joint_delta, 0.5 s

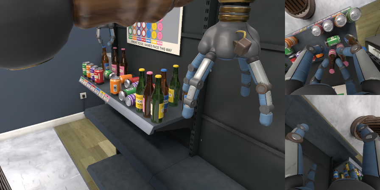R joints 93 90 -79 105 93 -101 -78, 504 -646 299, 0 0 -100, 0 100 0, 195, tips 0 -110 179, 109 0 179, 0 109 179, -109 0 179. L joints 59 89 -82 83 89 -98 -42, 738 477 266, -1 -1 -100, -42 91 -1, 41, tips 0 30 178, 29 0 177, 0 -30 177, -30 0 177. Torso joints 517. Base. Camera 81 -921 502, 53 76 -38, 82 -57 1

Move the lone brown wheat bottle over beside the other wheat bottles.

R500499499501499500500500 L483508496332478510575489t500494497i490500497m500509497r509500497 T501 B500500500
